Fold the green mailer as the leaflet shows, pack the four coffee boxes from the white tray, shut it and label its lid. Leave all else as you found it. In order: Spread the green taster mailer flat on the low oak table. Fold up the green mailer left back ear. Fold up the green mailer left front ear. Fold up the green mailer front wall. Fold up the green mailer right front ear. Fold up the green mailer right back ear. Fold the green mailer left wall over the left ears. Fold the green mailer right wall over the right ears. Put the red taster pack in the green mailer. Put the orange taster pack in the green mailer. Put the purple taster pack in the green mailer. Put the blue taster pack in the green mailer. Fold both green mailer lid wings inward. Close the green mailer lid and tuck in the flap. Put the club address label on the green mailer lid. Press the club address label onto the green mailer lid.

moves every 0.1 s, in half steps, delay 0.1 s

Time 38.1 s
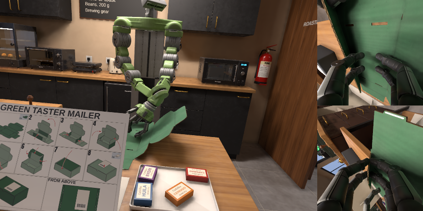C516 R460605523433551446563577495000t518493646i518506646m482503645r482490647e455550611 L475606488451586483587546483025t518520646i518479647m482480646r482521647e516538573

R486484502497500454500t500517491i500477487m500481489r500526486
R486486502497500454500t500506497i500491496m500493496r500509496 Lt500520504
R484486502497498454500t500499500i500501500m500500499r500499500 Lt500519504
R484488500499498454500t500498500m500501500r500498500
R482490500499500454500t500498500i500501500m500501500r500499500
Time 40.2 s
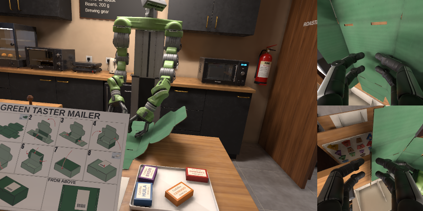C516 R447602525525576439593464493026t519479646i518521647m482521646r482479646e427556639 L475606487451586483587546483024t519519646i518479647m482480646r482521647e516538573

R448420518508496497500t500504500i500495500m500495500r500504500
R428438520515490494500i500495500 L495518511
R412454522523486491500t500504500i500495500m500495500r500504500 L495480511
R404468523527484491500t500504500i500495500m500495500r500504500 L493440511500500500500
R400472525529482491500t500504500i500495500m500495500r500504500 L480420516495498489500
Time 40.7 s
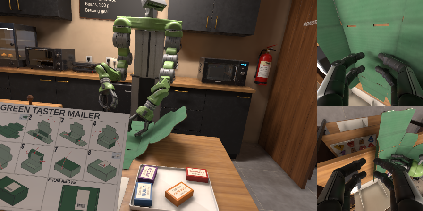C516 R430585530532580450592460495015t519484646i518515647m482516647r482483646e426550637 L475603489451586484587546483036t518531649i518479647m482480646r482521647e516539574

R400470527529482491500t500504500i500494500m500495500r500504500 L459426529489496473500t500491498
R401470529529482491500t500504500i500494500m500495500r500504500 L437454545485494457500t500487497
R398472528529482491500t500504500i500494500m500495500r500504500 L419476551482494448500t500488497
R398474526529482491500t500504501i500494500m500495500r500504501 L413488554479492442500t500494499
R406476523527482491500t500504501m500495500r500504501 L412492554479492440500
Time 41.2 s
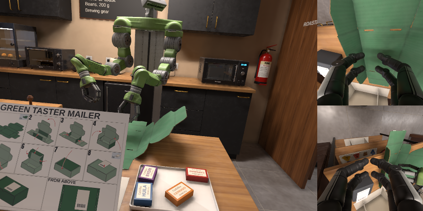C516 R403577537547586480588452499000t519491646i518507647m482508647r482489646e411536616 L459590498487594470598509484027t518522647i518479647m482480646r482521647e500543586

R441484517518488496500t500505500r500505500 L413492552479492440500t500499500
R479492508t500503499i500498499m500499499 L419494549479492442500
Rt500505497i500492496m500494497r500507497 L445514530481492454500
L475538509486494469500
Rt500505498i500493497 L503556488494498485500
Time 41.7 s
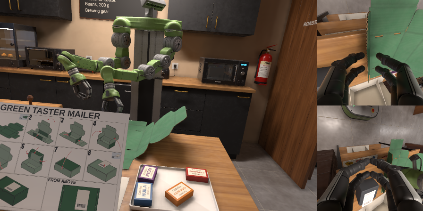C516 R395576540550586489587450500000t519493647i518505647m482505646r482493647e406530611 L444593506530585456593464493026t518521647i518479647m482480646r482521647e479534589

Rm500494498 L515556476t500497500i500503500m500502501r500497500
L516538482t500495500i500506500m500504501r500495500
Rt500504498 L509514493t500495500m500504500
Rr500505498 Lt500495500i500506500m500506500r500495500
Ri500494497m500495498 Lt500495500i500506500m500506500r500495500
